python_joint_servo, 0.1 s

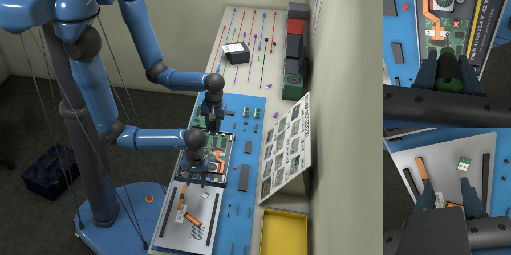R joints 5 0 105 0 -105 -95, 434 -248 111, 0 0 -100, 100 -1 0, 44. L joints -30 15 98 0 -113 113, 459 -1 171, 0 0 -100, -99 11 0, 33. Torso joints 834. Base. Camera 618 -1194 1259, -15 73 -67, 98 19 -1
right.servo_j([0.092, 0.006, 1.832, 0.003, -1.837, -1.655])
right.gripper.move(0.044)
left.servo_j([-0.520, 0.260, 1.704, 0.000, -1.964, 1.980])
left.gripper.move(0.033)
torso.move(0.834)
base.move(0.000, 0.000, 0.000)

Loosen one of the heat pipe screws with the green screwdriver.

left.servo_j([-0.521, 0.264, 1.701, 0.000, -1.965, 1.467])
left.gripper.move(0.024)
